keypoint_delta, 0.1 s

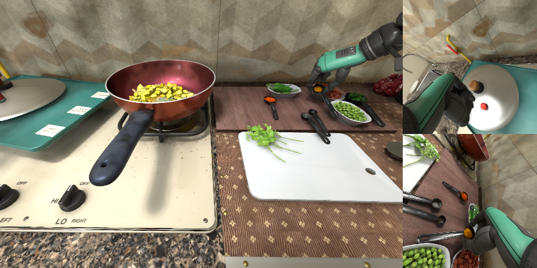R 370 238 500, 12 94 32, -93 0 38, 12, tips 15 27 124, 15 64 125, 7 44 67, -10 41 60, -21 40 54. L -517 107 399, 0 100 -2, 70 -2 -71, 0, tips 21 -44 81, 18 -48 124, 6 -44 74, -10 -40 66, -22 -38 60. Base. Head 0 24. Camera 303, 0 65 76, 100 0 0

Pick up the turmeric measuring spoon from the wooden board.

R496511500493500501516500495t500504500i500495499m500500500r500500500l500500500 L500500500t500499500i499500499m500500500r500500500l500500500 B500500500
